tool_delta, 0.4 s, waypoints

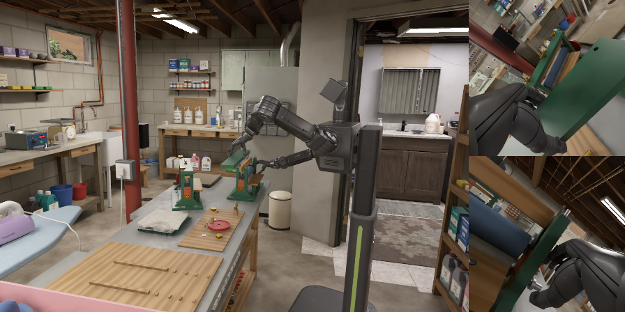R 158 557 2217, -66 74 13, -68 -66 33, 47, tips 12 9 105, 18 69 105, 3 69 105, -11 70 102, -23 72 92. L 23 358 1712, -1 100 -7, 95 -2 -30, 62, tips 13 -3 105, 18 -77 106, 3 -77 106, -11 -77 102, -23 -72 93. Base. Camera 667, 0 20 98, 100 -2 0

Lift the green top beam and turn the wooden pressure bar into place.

R501485455486497491500t500500500i499500500m500500500r500500500 L499500498500500500485t501456489i499525498m500515498r500508500l500499500 B500500500
